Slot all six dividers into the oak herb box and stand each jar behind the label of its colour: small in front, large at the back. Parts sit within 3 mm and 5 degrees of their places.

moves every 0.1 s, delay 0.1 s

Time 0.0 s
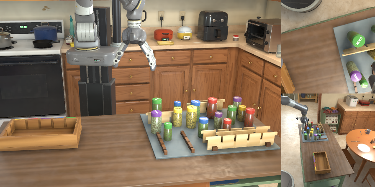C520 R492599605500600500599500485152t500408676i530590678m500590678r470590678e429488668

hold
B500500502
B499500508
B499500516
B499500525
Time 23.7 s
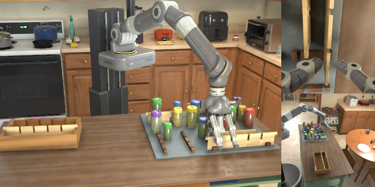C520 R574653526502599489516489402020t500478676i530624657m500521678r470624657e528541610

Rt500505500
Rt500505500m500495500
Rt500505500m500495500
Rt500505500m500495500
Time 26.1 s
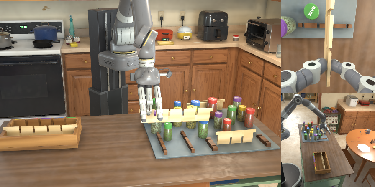C520 R504627535504599489514488402000t500488675i530599675m500511677r470595676e491503623

R435499509500501499500
R435499509
R435499509501501499500e467497503
R435500509501501499500
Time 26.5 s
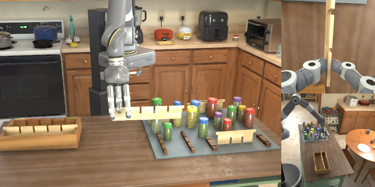C520 R475627539505599489512488401000t500488675i530596676m500511677r470595677e478499625

R434499509501501499500
R435499509501501499500
R435499509500501499500
R435499509500501499500
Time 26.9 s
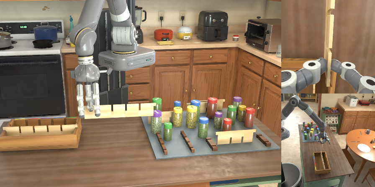C520 R445627543507599490511489401000t500488675i530595676m500511677r470595677e464499626

R435500509
R435500509500501499500
R435499509
R434499510500501500500
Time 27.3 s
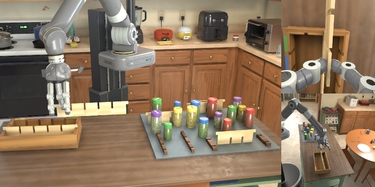C520 R416627547508599490510489401000t500488675i530595676m500511677r470595677e451502626

R435500510500501500500
R435501509500501499500
R436503509
R439505509
